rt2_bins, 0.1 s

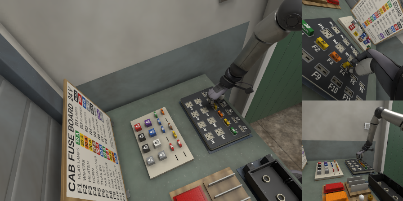R 297 -495 59, 1 0 -100, 100 -3 1, 0, tips 13 31 105, 14 48 106, 5 37 55, -8 36 48. Base. Camera 619 -99 737, -7 -64 -77, -93 32 -19

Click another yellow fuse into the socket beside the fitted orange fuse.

0 128 128 127 128 128 128 255 129 129 128 128 126 127 128 128 128 128 128 128 128 128 128
